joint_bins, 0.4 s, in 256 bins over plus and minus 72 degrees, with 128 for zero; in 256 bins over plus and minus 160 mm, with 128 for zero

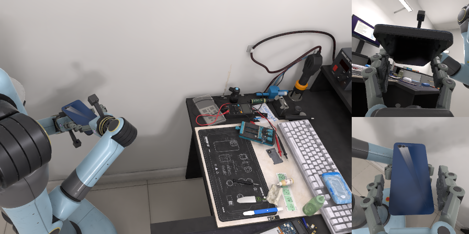R joints -11 -7 127 56 -100 113, 304 -19 893, 8 88 -47, 99 -10 -2, 88. L joints -5 -8 69 121 -100 -101, 304 -1 871, 10 -76 64, -97 7 23, 71. Torso joints 438. Camera -21 -603 1656, 53 35 -77, 60 -80 5

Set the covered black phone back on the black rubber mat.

128 128 127 128 128 127 142 128 128 128 128 128 128 137 128
